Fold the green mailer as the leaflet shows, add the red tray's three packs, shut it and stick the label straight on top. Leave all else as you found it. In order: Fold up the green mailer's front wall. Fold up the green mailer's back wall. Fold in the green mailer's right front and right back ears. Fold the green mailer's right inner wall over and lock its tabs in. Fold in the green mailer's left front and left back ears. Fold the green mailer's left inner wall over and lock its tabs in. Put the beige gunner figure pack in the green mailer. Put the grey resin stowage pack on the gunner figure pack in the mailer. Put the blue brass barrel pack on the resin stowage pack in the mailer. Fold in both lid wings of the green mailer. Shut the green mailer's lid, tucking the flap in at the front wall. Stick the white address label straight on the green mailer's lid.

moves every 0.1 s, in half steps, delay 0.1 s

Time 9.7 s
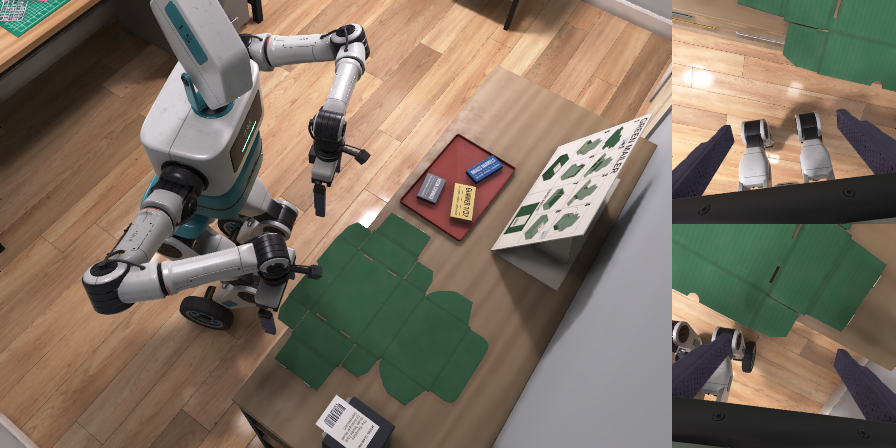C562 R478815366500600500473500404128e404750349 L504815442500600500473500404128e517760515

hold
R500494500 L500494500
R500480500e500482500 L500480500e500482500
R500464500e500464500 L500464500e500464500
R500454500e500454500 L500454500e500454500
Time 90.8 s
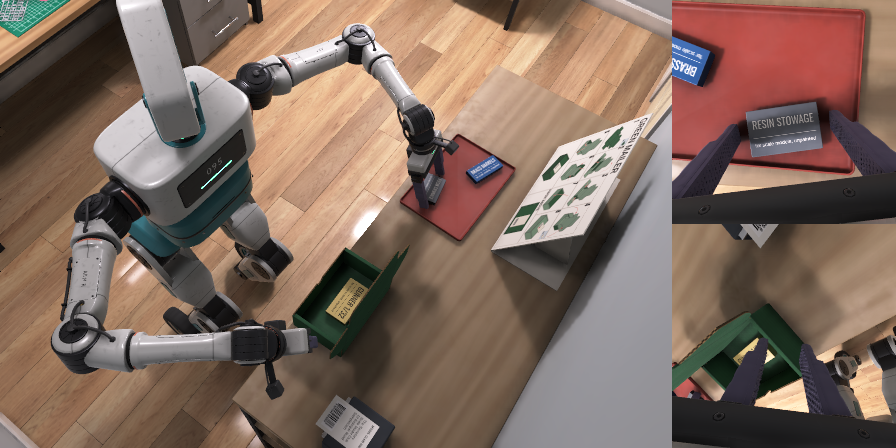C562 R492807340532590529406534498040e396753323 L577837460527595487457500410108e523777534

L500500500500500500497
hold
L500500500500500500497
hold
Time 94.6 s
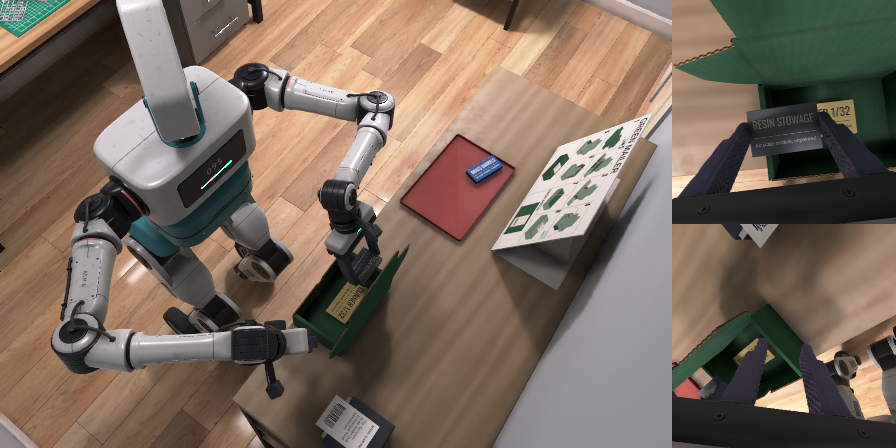C562 R492807340531590529406533498040e396753323 L524814384526595484444501417084e529767462

L470546455
L486570479
L495582493
L500566500
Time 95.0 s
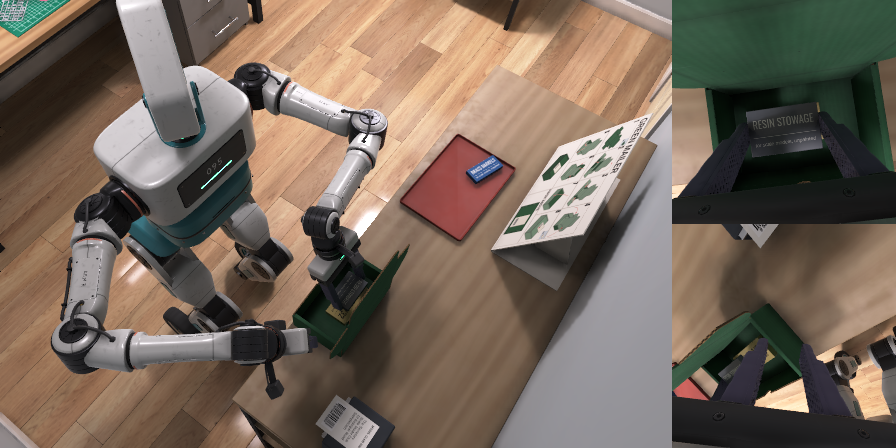C562 R492807340532590529406533498040e396753323 L518823376526595483443501418084e527771457

L500540500
L500518500
hold
hold
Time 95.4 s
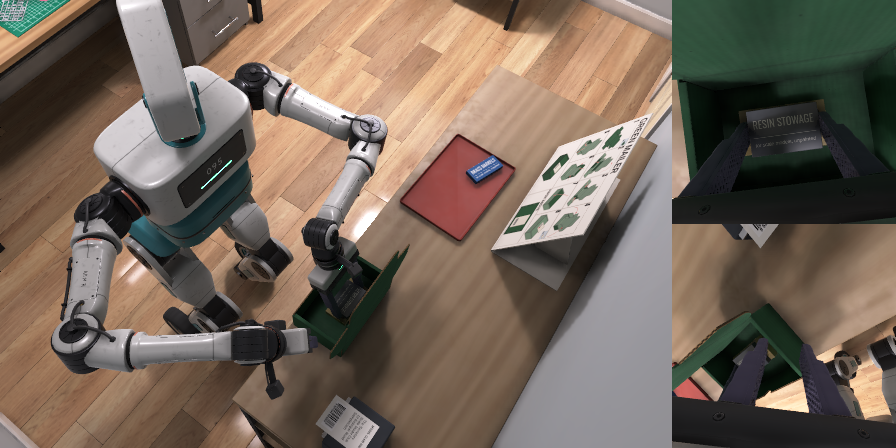C562 R492807340532590529406534498040e396753323 L518833376526595482443500418084e527776457

hold
hold
hold
L502498501
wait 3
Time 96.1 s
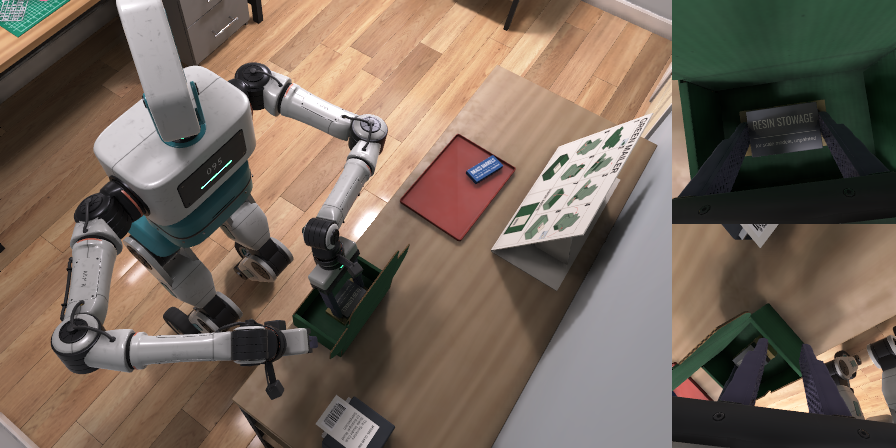C562 R492807340532590529406533498040e396753323 L518833376526595482443500418084e528776458

L500500500500500500514
hold
hold
hold
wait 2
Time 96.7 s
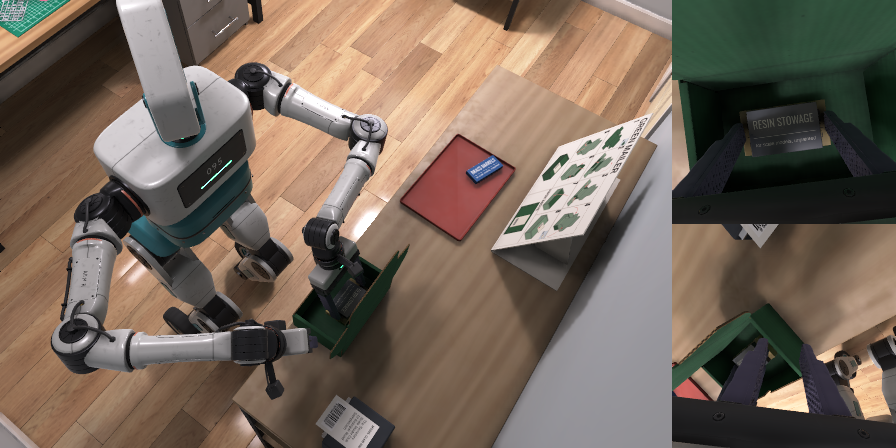C562 R492807340532590529406534498040e396753323 L518833376526595482443500418098e528776458

L497476503
L493430505
L499406520500496500500
L515416545502490501500
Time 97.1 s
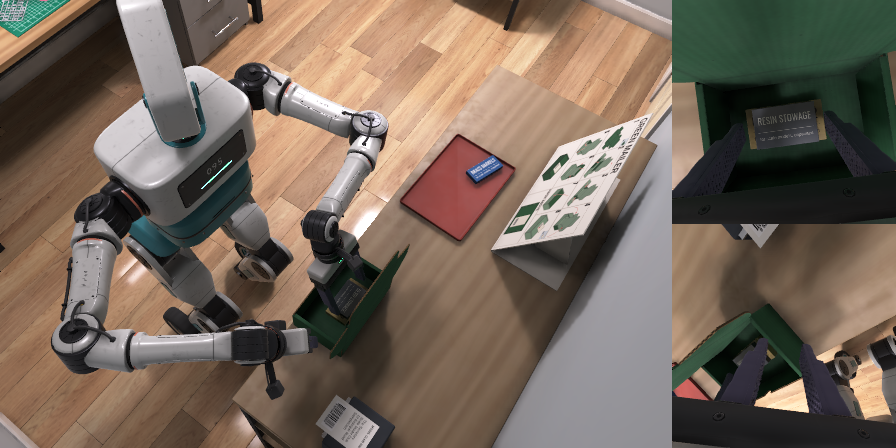C562 R492807340532590529406533498040e396753323 L517823377526595482443500418098e528773458

L536436573502480501500e520460555
L553450597500474500500e524456581
L563462607500470500500e522454597
L571472606502468501500e515464597
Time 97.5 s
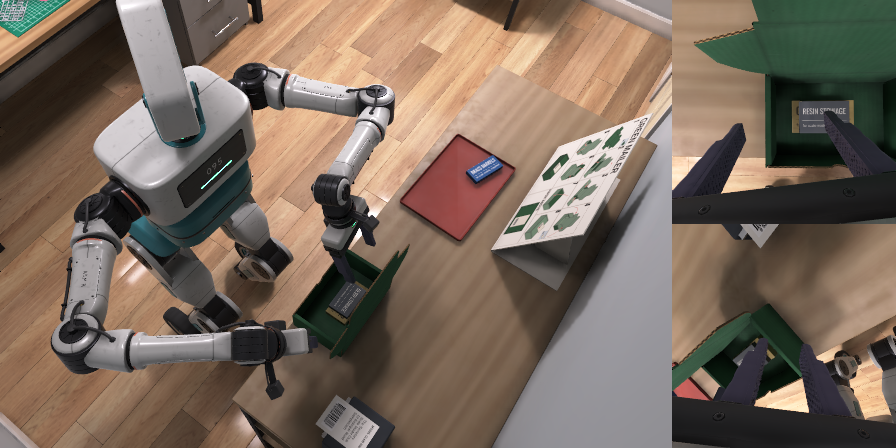C562 R492807340532590529406534498040e396753323 L526810394528595486457500410098e532763470

L581480601502468501500
L588488594503468500500
L598496589503468500500
L603502586501466498500
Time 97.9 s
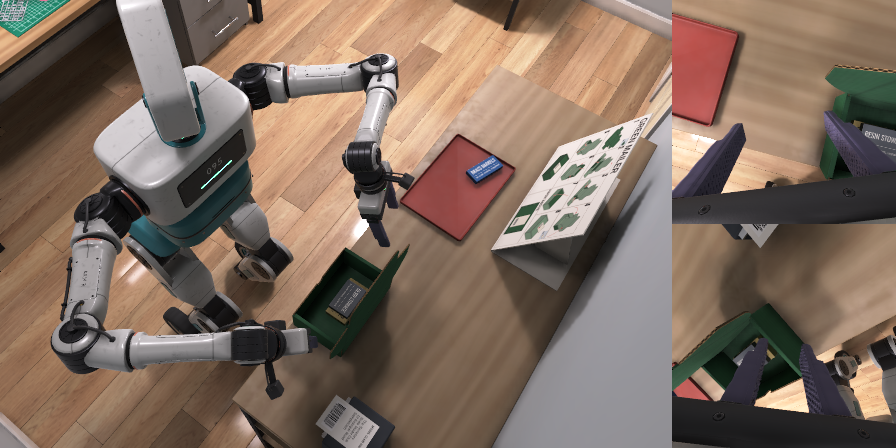C562 R492807340532590529406534498040e396753323 L545806416530595494480500402098e534759490

L606506582500466500500
L606506582500468500500
L606506582501468498500
L605506580501468498500
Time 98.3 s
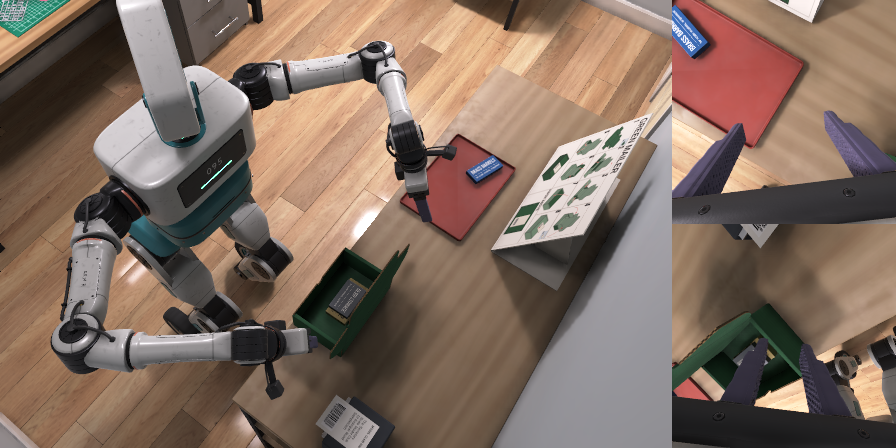C562 R492807340532590529406534498040e396753323 L568807434530595501505500400098e534762504

L601510579501470498500
L598514579501470498500
L592520577501472498500
L583526575501472498500
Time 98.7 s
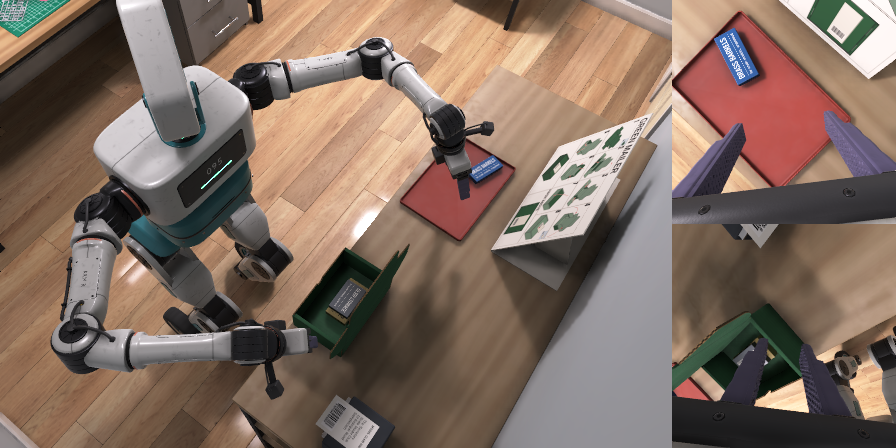C562 R492807340532590529406534498040e396753323 L590809452528595509528500404098e533763508

L578534573500474497500
L573538569500476497500
L572540571501476498500
L571540568501476498500
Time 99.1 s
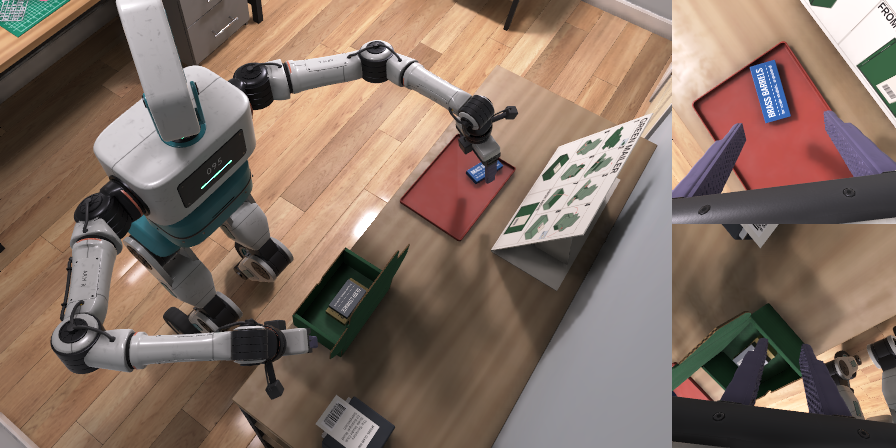C562 R492807340532590529406534498040e396753323 L607817468526595514547501412098e534766508

L554530551500480497500
L525514523
hold
hold
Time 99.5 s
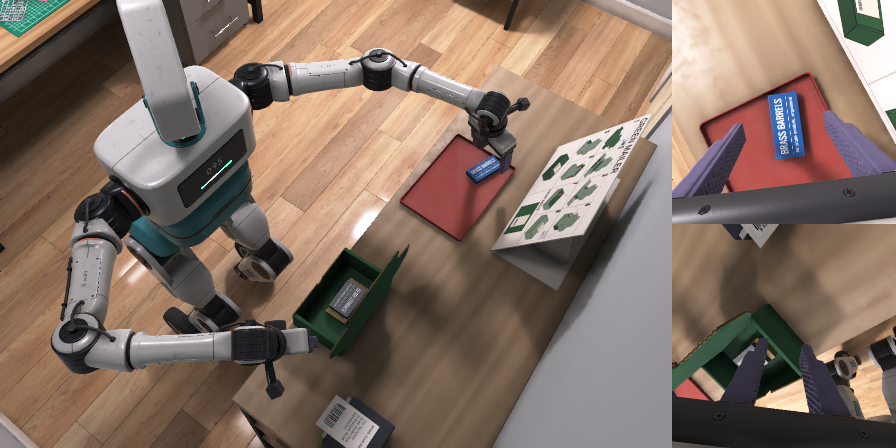C562 R492807340532590529406534498040e396753323 L616822477525595517557500418098e535767503

L501500498
L501508498501500498497
L501520498
L501528498
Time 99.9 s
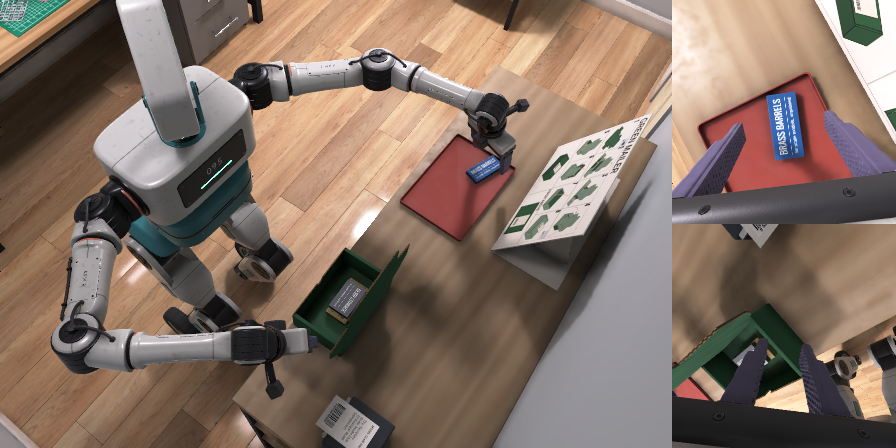C562 R492807340532590529406534498040e396753323 L616823477526595518556500417098e535768503

L501530498
L501530498500500500497
L501532498
L501534498498500499497
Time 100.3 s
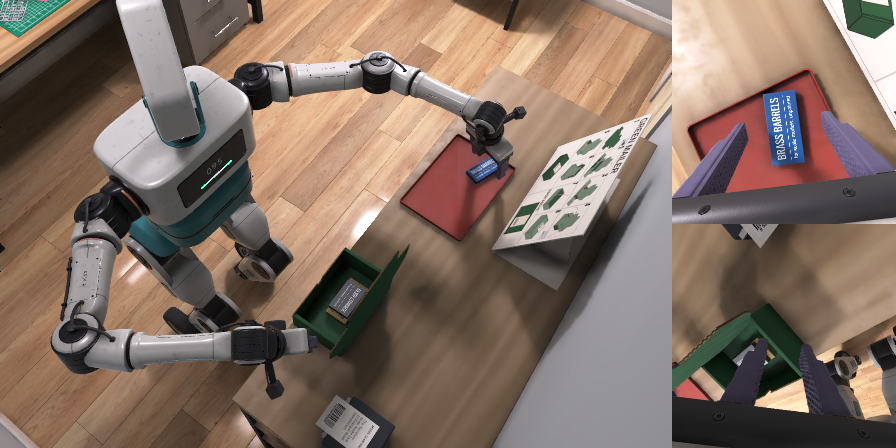C562 R492807340532590529406534498040e396753323 L616830477526595518556501417092e535770503

L500540500
L499534502500500500497
L498516499
L500502497500500500497
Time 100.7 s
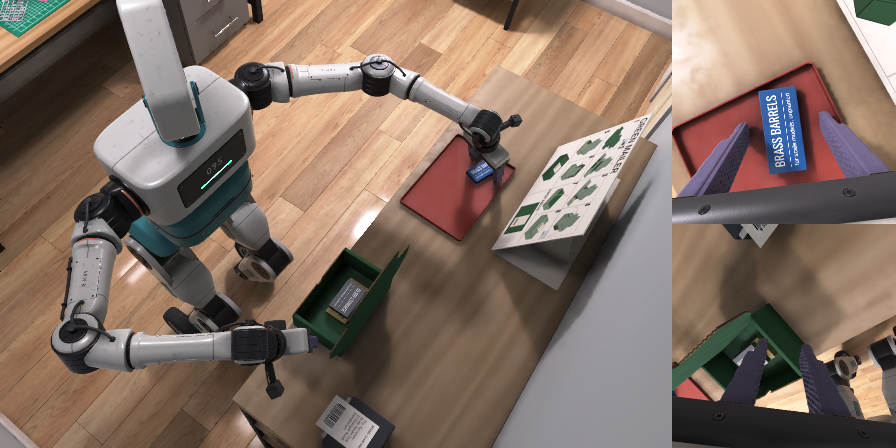C562 R492807340532590529406533498040e396753323 L616837477526595518556500417086e535774504

hold
L500500500500500500497
hold
L500500500500500500497
